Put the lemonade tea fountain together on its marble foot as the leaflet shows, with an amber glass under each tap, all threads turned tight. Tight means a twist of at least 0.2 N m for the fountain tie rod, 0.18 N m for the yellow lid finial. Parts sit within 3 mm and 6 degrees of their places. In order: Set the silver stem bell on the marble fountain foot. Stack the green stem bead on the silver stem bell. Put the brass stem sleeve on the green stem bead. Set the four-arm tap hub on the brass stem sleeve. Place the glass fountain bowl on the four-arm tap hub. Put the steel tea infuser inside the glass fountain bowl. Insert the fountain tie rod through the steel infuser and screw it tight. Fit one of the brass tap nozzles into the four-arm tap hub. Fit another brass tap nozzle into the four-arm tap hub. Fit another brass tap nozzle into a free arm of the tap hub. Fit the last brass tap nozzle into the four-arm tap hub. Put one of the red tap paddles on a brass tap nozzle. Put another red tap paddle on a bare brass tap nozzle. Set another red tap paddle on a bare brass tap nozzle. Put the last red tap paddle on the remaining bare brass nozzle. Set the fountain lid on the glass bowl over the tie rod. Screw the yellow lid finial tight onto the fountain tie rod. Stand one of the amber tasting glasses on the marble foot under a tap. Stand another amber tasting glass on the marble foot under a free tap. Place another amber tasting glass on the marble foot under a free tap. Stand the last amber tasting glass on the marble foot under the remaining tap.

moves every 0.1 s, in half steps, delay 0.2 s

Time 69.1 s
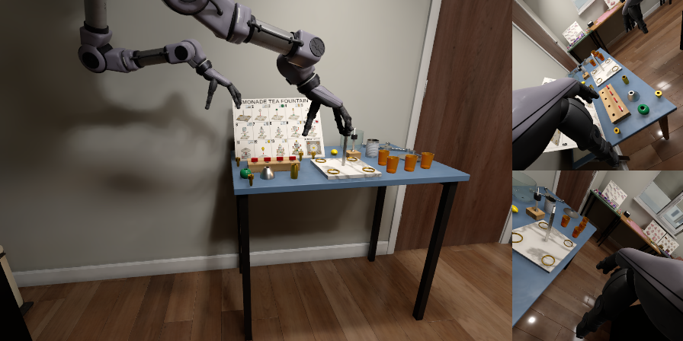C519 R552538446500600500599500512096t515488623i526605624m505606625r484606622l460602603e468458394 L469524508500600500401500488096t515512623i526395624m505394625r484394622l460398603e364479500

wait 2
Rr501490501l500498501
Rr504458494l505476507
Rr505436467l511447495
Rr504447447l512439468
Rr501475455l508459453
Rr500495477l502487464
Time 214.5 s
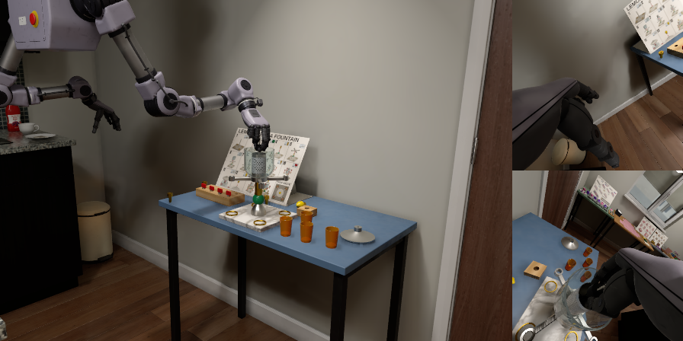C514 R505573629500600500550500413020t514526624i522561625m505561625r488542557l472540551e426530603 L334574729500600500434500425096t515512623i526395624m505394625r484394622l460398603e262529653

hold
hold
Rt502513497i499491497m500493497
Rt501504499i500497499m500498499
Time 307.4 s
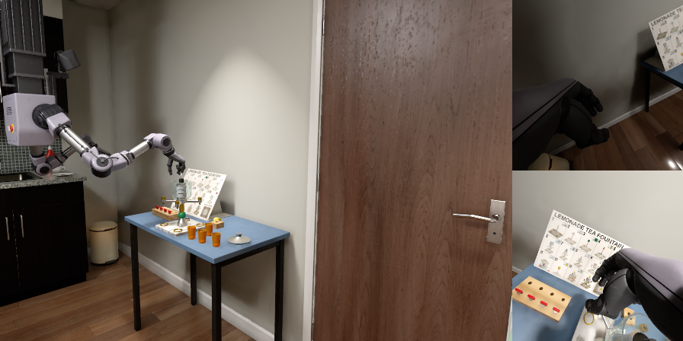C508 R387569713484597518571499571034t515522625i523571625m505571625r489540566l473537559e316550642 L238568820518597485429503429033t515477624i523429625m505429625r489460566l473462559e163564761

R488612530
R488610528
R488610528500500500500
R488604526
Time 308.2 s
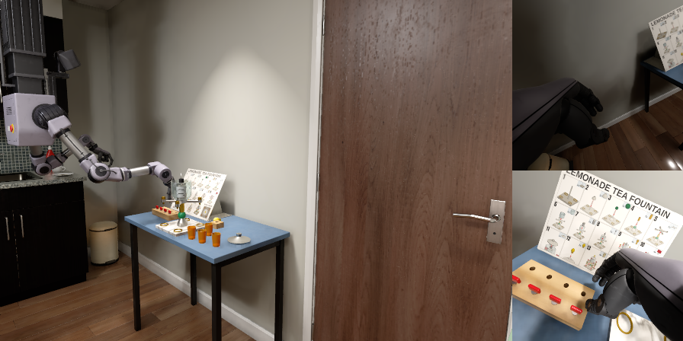C508 R383610725482597518570500571034t515522625i523571625m505571625r489540566l473537559e305558658 L238568820518597485429503429033t515477624i523429625m505429625r489460566l473462559e163564761

hold
hold
hold
hold
hold
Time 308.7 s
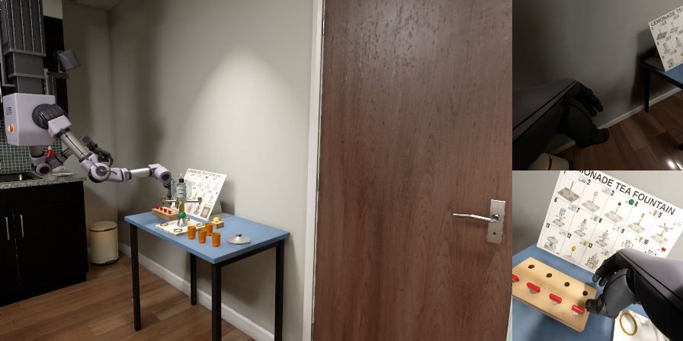C508 R383611725482597518571500571034t515522625i523571625m505571625r489540566l473537559e305558658 L238568820518597485429503429033t515477624i523429625m505429625r489460566l473462559e162564761

R486510494t500504500i500497500m500496500
R472524490t500506500i500495500m500495500
R466542488m500495500
R470552490t500504499i500498500m500498499
R482550494t499501500i500499500m500499500
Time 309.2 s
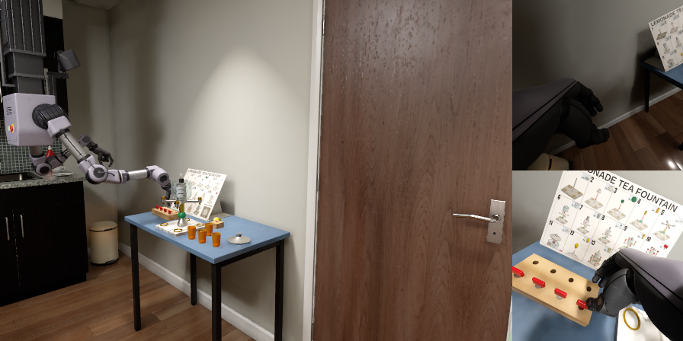C508 R379614724482597518571500571026t516526625i522567625m505568626r489540566l473537559e303560656 L238568820518597485429502429033t515477624i523429625m505429625r489460566l473462559e162564761

R492540498m500499500
R500522500
hold
R500500500
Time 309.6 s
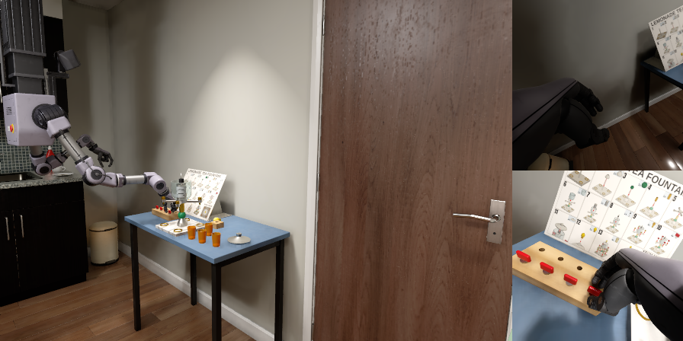C508 R376624723482597519571500571023t515528624i522566625m505566625r489540566l473537559e300562656 L238568820518597485429503429033t515477624i523429625m505429625r489460566l473462559e162564761

hold
Rt500502500i500499500m500498500
Rt500506500i500495500m500495500
Rm500495500
Rt500505500i500495500m500495500
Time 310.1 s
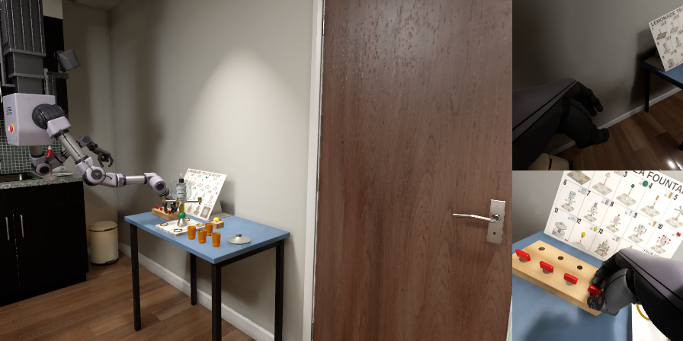C508 R376624723482597518571500571021t515529625i522565625m505564625r489540566l473537559e300562656 L238568820518597485429503429033t515477624i523429625m505429625r489460566l473462559e162564761

Rt500505500i500495500m500495500
Rt500505500i500495500m500495500
Rt500505500i500495500m500495500
Rt500505500i499495500m500495500
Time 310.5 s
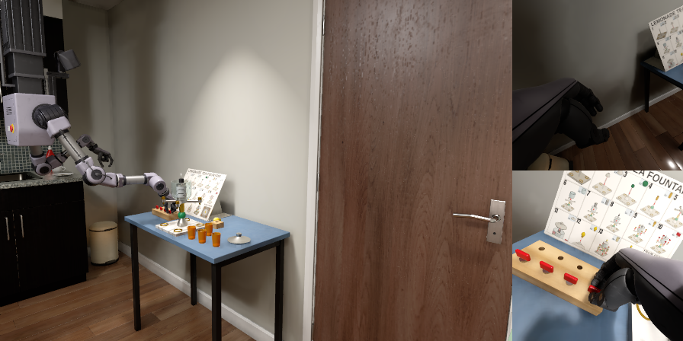C508 R376624723482597518571500571008t515536625i521559625m505558625r489540566l473537559e300562656 L238568820518597485429503429033t515477624i523429625m505429625r489460566l473462559e162564761

Rt501504499i500498499m500498499
Rt501511496i500495498m500496497r500500498l500500498
Rt502517493i499493497m500493496r500500497
Rt502518493i499492497m500492496l500500497
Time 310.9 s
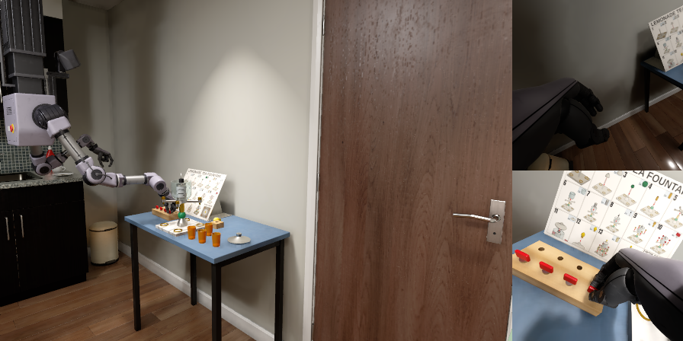C508 R376624723482597518571500571004t515537625i521556626m505556626r489540566l473537559e300562656 L238568820518597485429503429033t515477624i523429625m505429625r489460566l473462559e162564761

R500496500i499490496m500491496r500500497
R500480500r500500497l500500498
R500460498l500500498
R502438496r500500497l500500498
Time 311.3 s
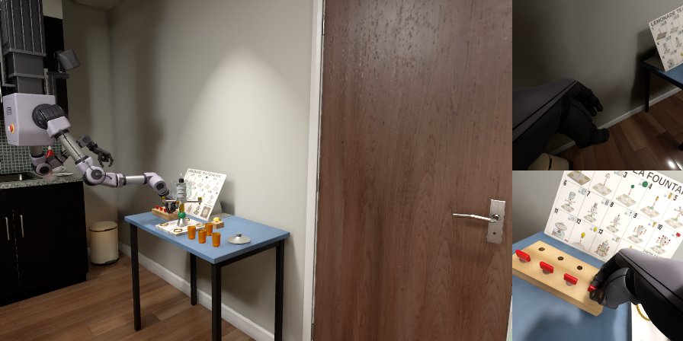C508 R376622723482597518571500571002t515539624i521556625m505555625r489540562l473537556e299562656 L238568820518597485429503429033t515477624i523429625m505429625r489460566l473462559e162564761

R504422492
R510408484r500501497l500501498
R514400472
R518400460
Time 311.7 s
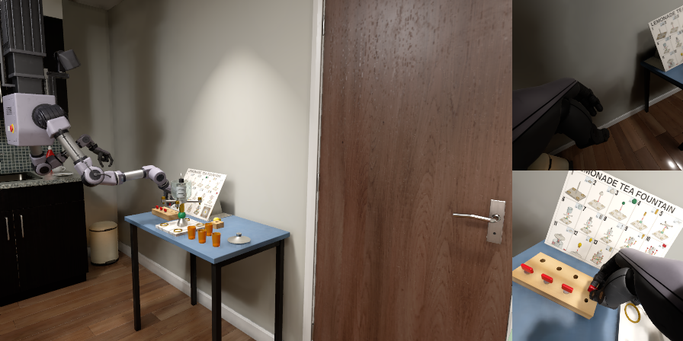C508 R376610722482597518571499571002t515539624i521556625m505555625r489540559l473537554e300562652 L238568820518597485429503429033t515477624i523429625m505429625r489460566l473462559e162564761

R520404454r500501498l500501498
R522404452
R524404450502498500500
R524406450
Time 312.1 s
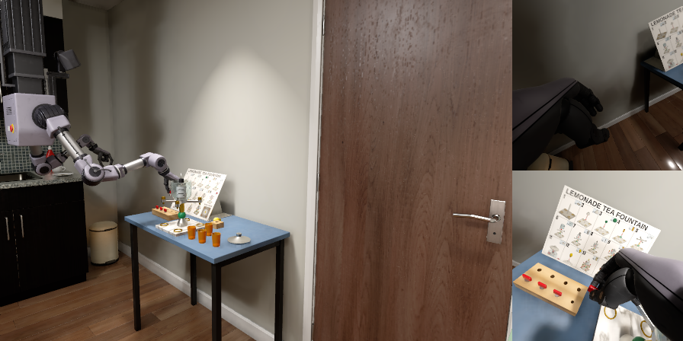C508 R380589714482597518571499571002t515539624i521556625m505555625r488542557l473539552e306558641 L238568820518597485429503429033t515477624i523429625m505429625r489460566l473462559e162564761

R524406450r500501500l500501499
R522406450500498500500
R524406448
R526412442502498500500
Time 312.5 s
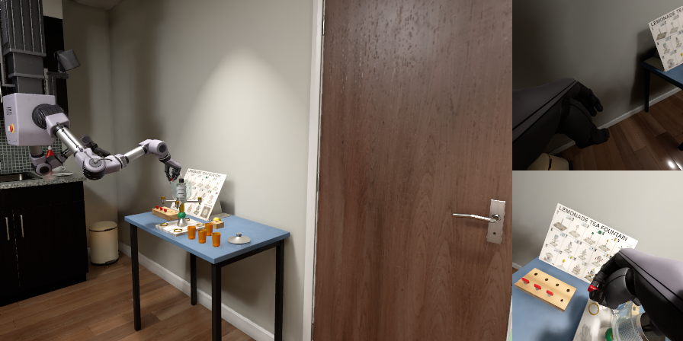C508 R385569703483597519570499571002t515539624i521556625m505555625r488542556l472540551e315548627 L238568820518597485429503429033t515477624i523429625m505429625r489460566l473462559e162564761

R530422436502498500500
R533444424
R537468414500498500500
R539496406502498500500
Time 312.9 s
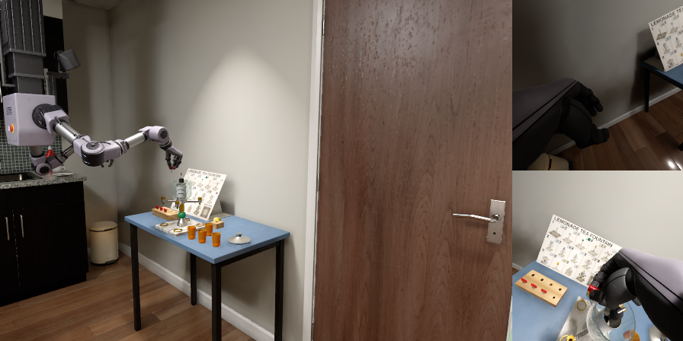C508 R390552691483597519569498572002t515539624i521556625m505555625r488543556l472540550e323530612 L238568820518597485429503429033t515477624i523429625m505429625r489460566l473462559e162564761

R541518408502498500500
R541540410
R537556418
R529574430
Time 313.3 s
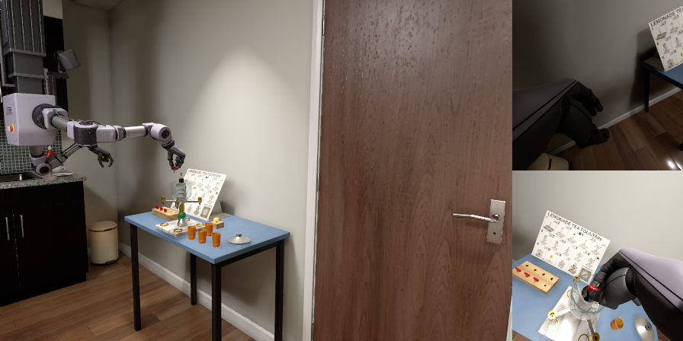C508 R399552671483597520568497573002t515539624i521556625m505555625r488543556l472540550e324507597 L238568820518597485429503429033t515477624i523429625m505429625r489460566l473462559e162564761

R524584444500500498500
R514594464
R508592478
R502574492
